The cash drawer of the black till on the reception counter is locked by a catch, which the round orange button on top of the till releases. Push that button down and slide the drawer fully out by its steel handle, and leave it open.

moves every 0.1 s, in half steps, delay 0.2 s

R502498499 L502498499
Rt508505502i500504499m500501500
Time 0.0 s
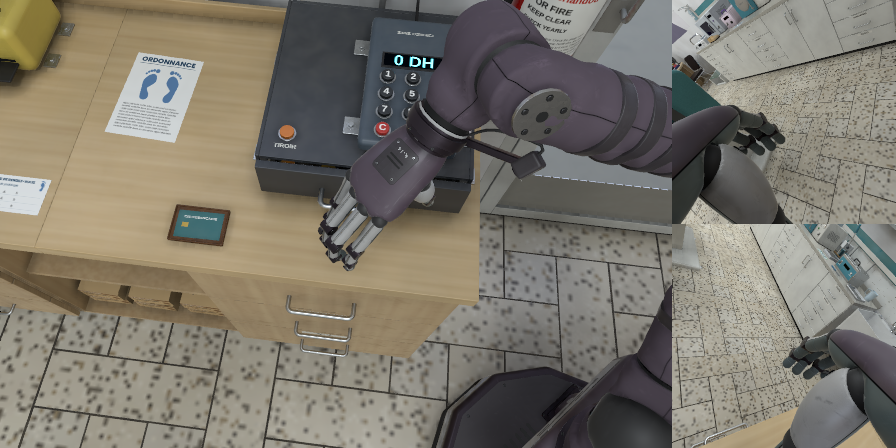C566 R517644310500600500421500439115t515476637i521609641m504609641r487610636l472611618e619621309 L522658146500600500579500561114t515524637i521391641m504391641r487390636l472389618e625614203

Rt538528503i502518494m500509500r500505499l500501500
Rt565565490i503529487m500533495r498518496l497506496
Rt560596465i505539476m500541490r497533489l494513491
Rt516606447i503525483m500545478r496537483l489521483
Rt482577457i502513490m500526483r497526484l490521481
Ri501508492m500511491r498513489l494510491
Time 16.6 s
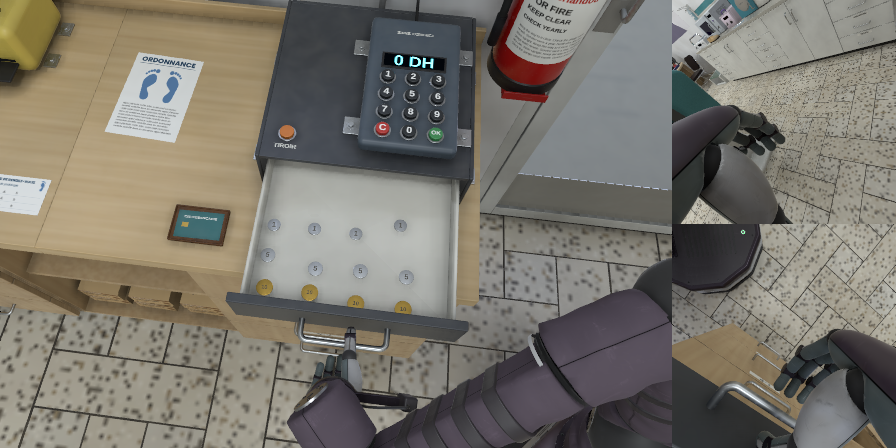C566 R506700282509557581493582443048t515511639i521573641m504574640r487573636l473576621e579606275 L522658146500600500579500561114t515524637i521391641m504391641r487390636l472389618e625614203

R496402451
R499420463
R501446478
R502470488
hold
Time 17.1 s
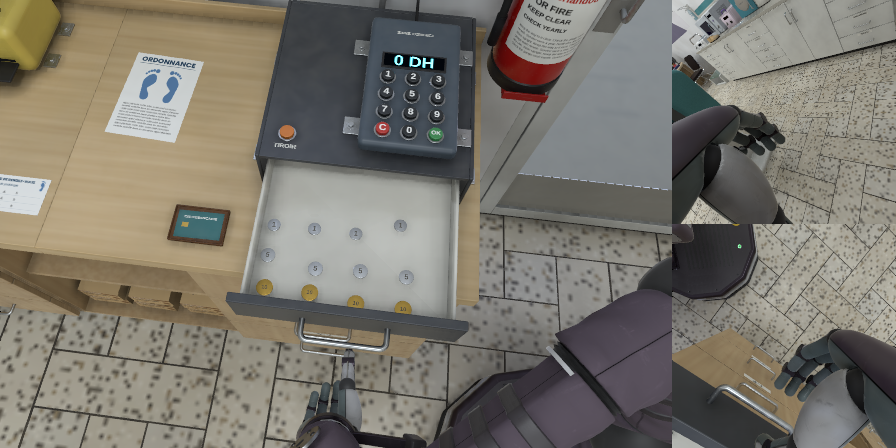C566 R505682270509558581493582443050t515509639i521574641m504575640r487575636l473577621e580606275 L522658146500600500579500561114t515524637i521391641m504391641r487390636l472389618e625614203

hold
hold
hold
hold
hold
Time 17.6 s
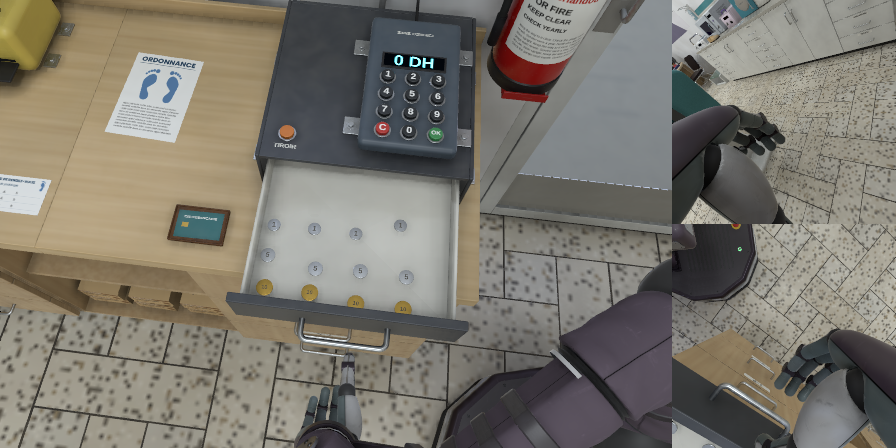C566 R505679269509558581493582443050t515509639i521574641m504575640r487575636l473577621e580606275 L522658146500600500579500561114t515524637i521391641m504391641r487390636l472389618e625614203

hold
hold
hold
hold
hold
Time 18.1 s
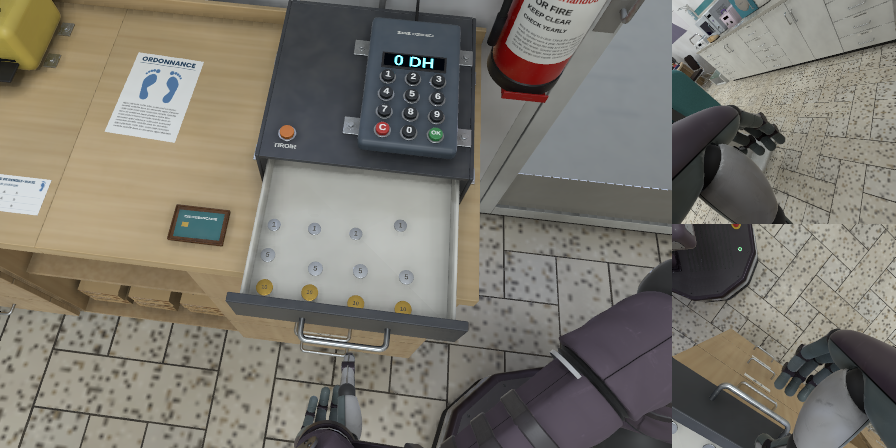C566 R505679269509557581493582443050t515509639i521574641m504575640r487575636l473577621e580606275 L522658146500600500579500561114t515524637i521391641m504391641r487390636l472389618e625614203

done
